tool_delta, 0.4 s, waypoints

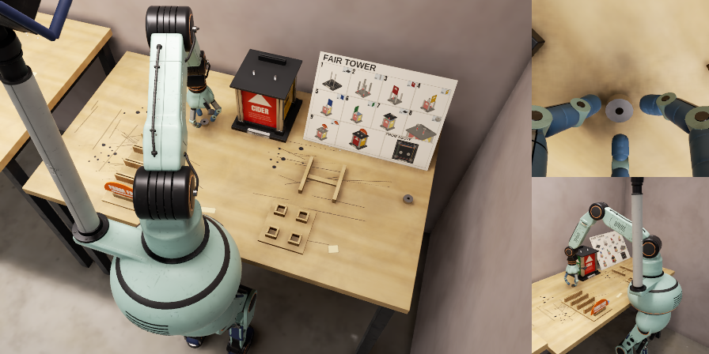R -241 1218 1092, 0 100 0, -100 0 0, 43, tips 0 -30 147, 25 15 146, -26 15 147. Base. Camera 1252, -2 82 57, 100 2 0

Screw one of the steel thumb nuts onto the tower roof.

R500500517500500500489t500506500i496498500m506498500 B500500500
